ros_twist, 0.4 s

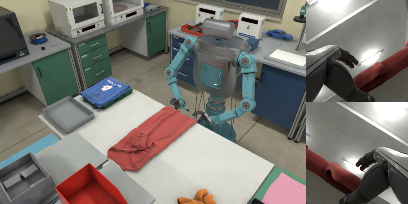R 480 -103 -7, 97 25 -3, 3 1 100, 83, tips 15 -2 124, 21 96 126, 4 95 126. L 480 103 -7, 97 -26 -3, -3 1 -100, 83, tips 15 2 124, 21 -96 125, 4 -96 125. Base. Camera 1644 879 1204, -56 -57 -60, -69 72 -4

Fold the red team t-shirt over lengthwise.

right_twist: {linear: {x: 0.020, y: -0.001, z: 0.011}, angular: {x: 0.02, y: -0.12, z: 0.00}}
right_gripper: {position: 0.083}
right_thumb: {thumb_x: 0.000, thumb_y: 0.000, thumb_z: 0.000}
right_index: {index_x: 0.000, index_y: 0.000, index_z: 0.000}
right_middle: {middle_x: 0.000, middle_y: 0.000, middle_z: 0.000}
left_twist: {linear: {x: 0.020, y: 0.001, z: 0.011}, angular: {x: -0.05, y: -0.13, z: -0.01}}
left_gripper: {position: 0.083}
left_thumb: {thumb_x: 0.000, thumb_y: 0.000, thumb_z: 0.000}
left_index: {index_x: 0.000, index_y: 0.000, index_z: 0.000}
left_middle: {middle_x: 0.000, middle_y: 0.000, middle_z: 0.000}
cmd_vel: {linear: {x: 0.000, y: 0.000}, angular: {z: 0.000}}
